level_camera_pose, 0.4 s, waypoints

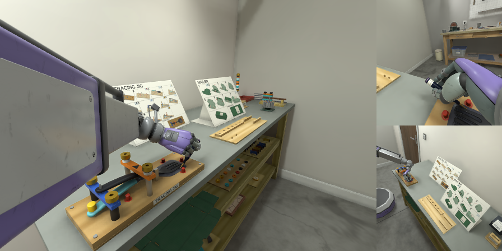R 18 277 583, 47 67 57, 84 -13 -53, 11, tips 14 32 122, 23 59 122, 6 56 123, -8 28 64, -17 31 56. Base. Camera 358, 0 32 95, 100 1 0
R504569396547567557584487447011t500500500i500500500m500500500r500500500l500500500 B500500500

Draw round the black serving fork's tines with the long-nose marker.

R501570392544572554584487448000t500516494i500498500m500488493r500500499l500500502
